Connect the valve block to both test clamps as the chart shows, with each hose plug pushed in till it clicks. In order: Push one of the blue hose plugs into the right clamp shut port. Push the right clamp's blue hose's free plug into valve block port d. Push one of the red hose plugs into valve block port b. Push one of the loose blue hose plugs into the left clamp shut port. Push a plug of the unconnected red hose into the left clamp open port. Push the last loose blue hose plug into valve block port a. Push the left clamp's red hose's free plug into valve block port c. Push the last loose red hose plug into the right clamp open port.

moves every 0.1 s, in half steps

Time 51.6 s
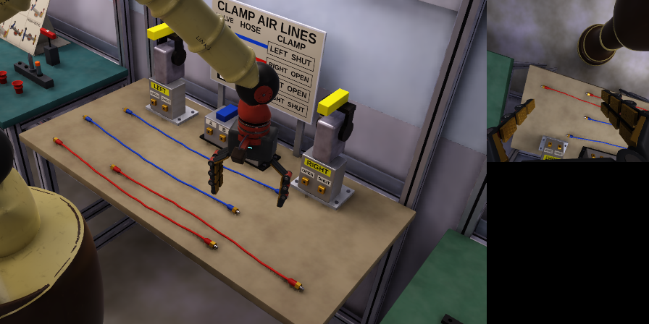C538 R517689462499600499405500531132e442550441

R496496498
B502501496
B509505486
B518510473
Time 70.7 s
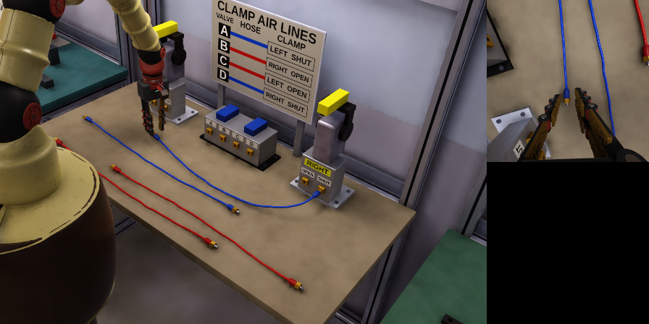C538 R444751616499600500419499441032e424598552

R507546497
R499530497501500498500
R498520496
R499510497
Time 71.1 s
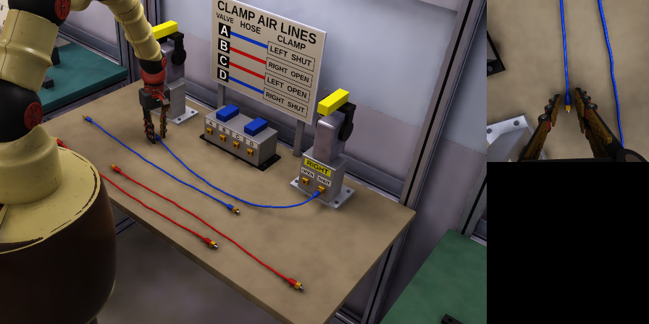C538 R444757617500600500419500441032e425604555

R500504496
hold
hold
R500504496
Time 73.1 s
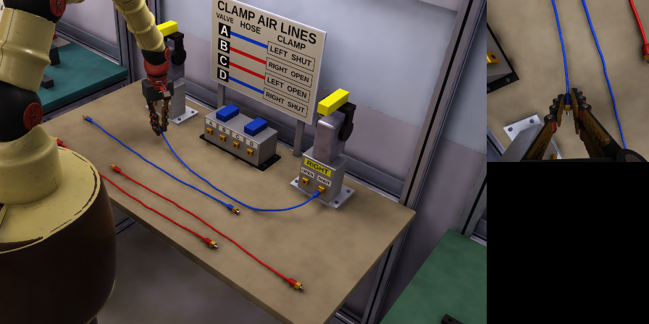C538 R448746613500600501412501452017e426596550

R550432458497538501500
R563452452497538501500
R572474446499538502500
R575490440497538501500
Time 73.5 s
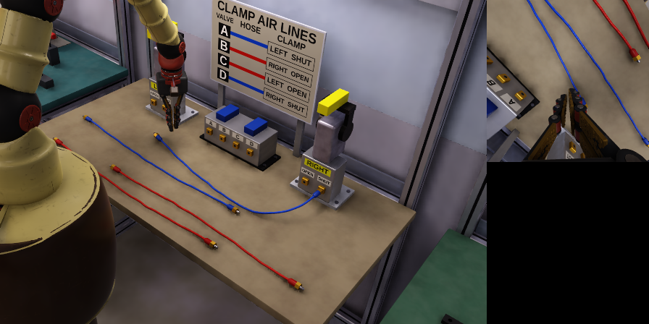C538 R462737603500600500402500479000e432587542

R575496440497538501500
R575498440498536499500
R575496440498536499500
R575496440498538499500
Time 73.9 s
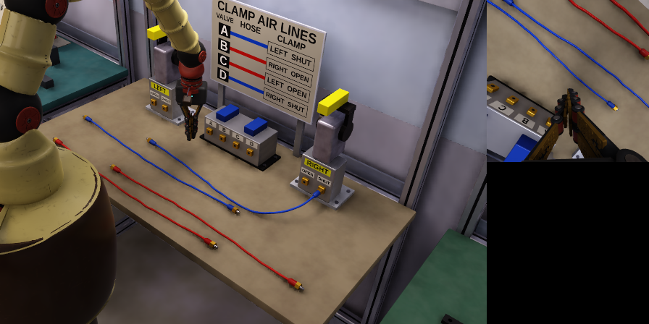C538 R477737591499600499400499506000e441586536

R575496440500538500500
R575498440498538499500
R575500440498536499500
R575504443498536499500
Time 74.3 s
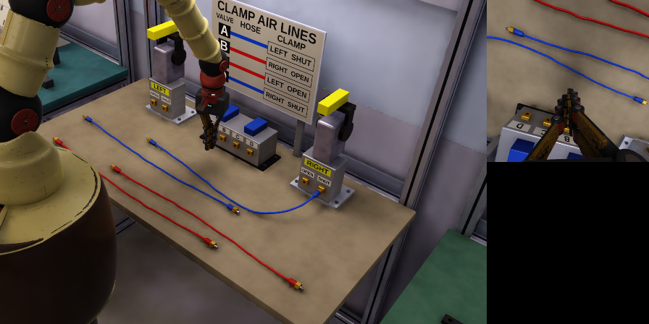C538 R493738579499600499406499533000e450586530

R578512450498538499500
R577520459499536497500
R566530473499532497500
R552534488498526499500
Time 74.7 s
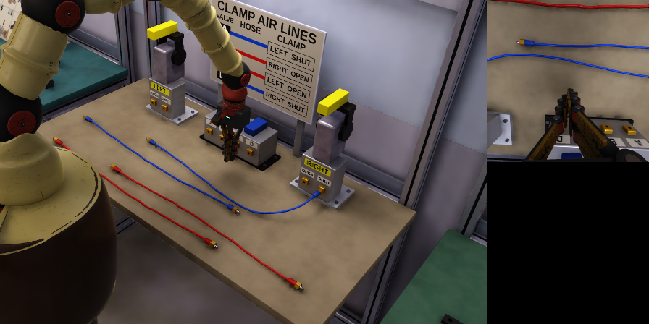C538 R509743572499600499417500556000e460592526

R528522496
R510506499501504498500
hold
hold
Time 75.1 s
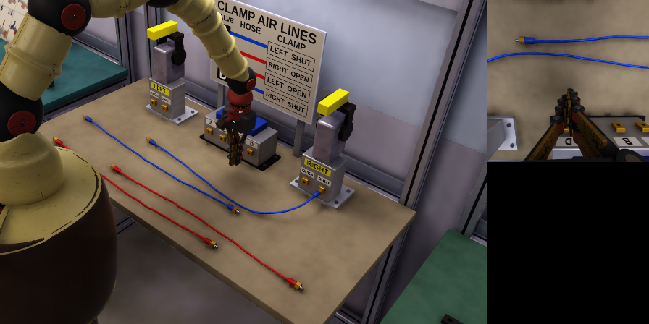C538 R512746571499600499419500559000e463595526

hold
hold
R484472507500484500532
R466446517500470500500
